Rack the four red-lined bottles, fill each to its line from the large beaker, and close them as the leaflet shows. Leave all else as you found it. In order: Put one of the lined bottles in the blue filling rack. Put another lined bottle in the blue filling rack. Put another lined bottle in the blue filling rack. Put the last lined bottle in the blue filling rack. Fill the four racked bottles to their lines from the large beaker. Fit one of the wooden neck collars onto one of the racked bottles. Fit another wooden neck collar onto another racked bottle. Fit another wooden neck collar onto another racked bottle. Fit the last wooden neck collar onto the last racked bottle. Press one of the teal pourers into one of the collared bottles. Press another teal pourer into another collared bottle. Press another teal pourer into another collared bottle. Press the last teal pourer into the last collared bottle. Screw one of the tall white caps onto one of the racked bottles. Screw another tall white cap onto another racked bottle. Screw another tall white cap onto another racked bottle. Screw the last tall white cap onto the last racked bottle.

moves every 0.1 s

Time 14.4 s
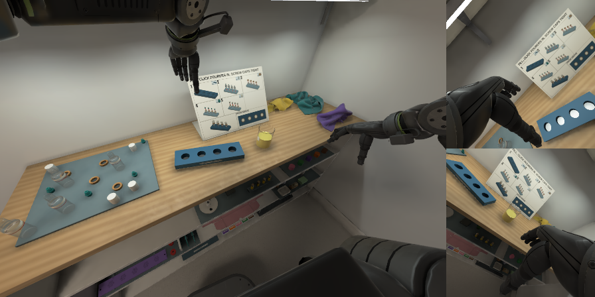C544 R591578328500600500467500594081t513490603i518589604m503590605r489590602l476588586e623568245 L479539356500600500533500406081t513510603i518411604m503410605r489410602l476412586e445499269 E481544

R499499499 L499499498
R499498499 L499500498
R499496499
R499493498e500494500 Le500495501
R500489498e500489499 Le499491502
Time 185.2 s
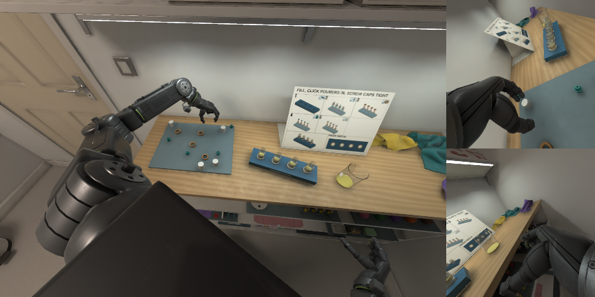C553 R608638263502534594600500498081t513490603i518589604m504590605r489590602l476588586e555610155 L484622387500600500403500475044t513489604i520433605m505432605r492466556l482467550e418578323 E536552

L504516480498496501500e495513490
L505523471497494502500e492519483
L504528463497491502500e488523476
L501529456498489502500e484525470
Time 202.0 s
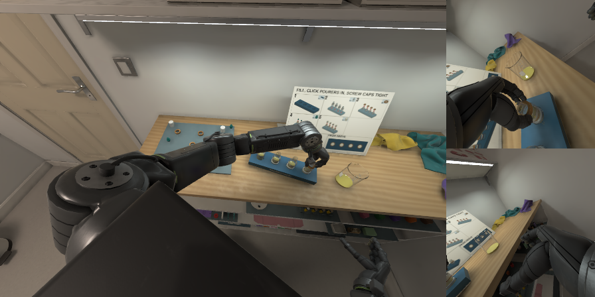C553 R607638263502534594600500498081t513490603i518589604m504590605r489590602l476588586e555610155 L594634332500600500400500497027t513481604i520443605m506441605r491464548l481465543e497591319 E536552

hold
hold
hold
hold
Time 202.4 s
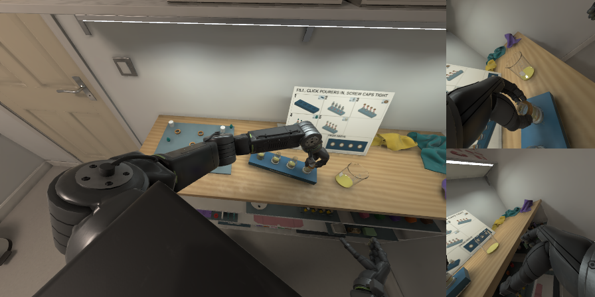C553 R607638263502534594600500498081t513490603i518589604m504590605r489590602l476588586e555610155 L594634332500600500400500497027t513481604i520443605m506441605r491464548l481465543e497591319 E536552

hold
hold
hold
hold
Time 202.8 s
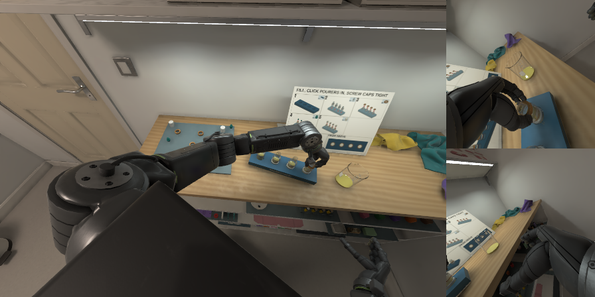C553 R607638263502534594600500498081t513490603i518589604m504590605r489590602l476588586e555610155 L594634332500600500400500497027t513481604i520443605m506441605r491464548l481465543e497591319 E536552

hold
hold
hold
hold
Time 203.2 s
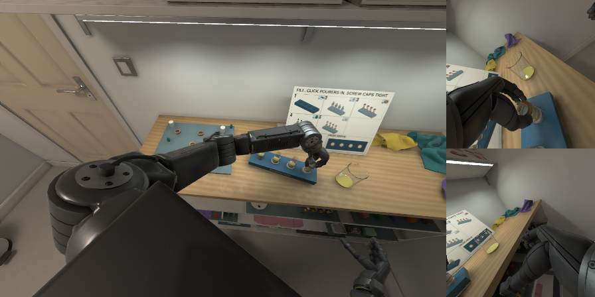C553 R607638263502534594600500498081t513490603i518589604m504590605r489590602l476588586e555610155 L594634332500600500400500497027t513481604i520443605m506441605r491464548l481465543e497591319 E536552

hold
hold
hold
hold
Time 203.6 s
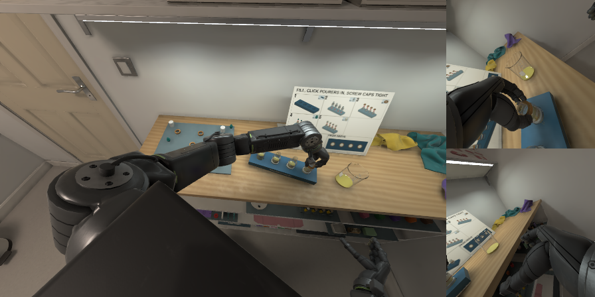C553 R607638263502534594600500498081t513490603i518589604m504590605r489590602l476588586e555610155 L594634332500600500400500497027t513481604i520443605m506441605r491464548l481465543e497591319 E536552

hold
hold
hold
hold
